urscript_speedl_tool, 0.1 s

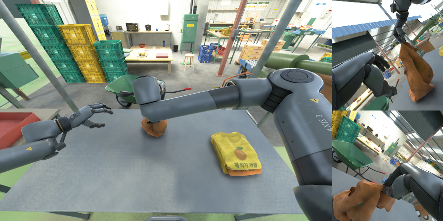R -47 317 442, 4 94 33, 17 -33 93, 0, tips 15 38 124, 24 49 124, 6 50 126, -13 48 121. L -298 394 381, 49 72 50, -50 70 -51, 60, tips 17 -8 124, 27 -85 124, 6 -85 124, -16 -85 121. Base. Head 0 42. Camera 671, 0 67 74, 100 0 0

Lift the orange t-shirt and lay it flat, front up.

speedl(in_tool([-0.046, 0.097, -0.136, -0.23, 0.11, -0.33]), a=5) # right
rq_move(255) # right
set_thumb([0.000, 0.000, 0.000]) # right
set_index([0.000, 0.000, 0.000]) # right
set_middle([0.000, 0.000, 0.000]) # right
set_ring([0.000, 0.000, 0.000]) # right
speedl(in_tool([0.009, -0.011, 0.000, 0.04, 0.02, 0.04]), a=5) # left
rq_move(95) # left
set_thumb([0.000, 0.000, 0.000]) # left
set_index([0.000, 0.000, 0.000]) # left
set_middle([0.000, 0.000, 0.000]) # left
set_ring([0.000, 0.000, 0.000]) # left
set_base([0.000, 0.000, 0.00])
set_head([0.00, 0.00])
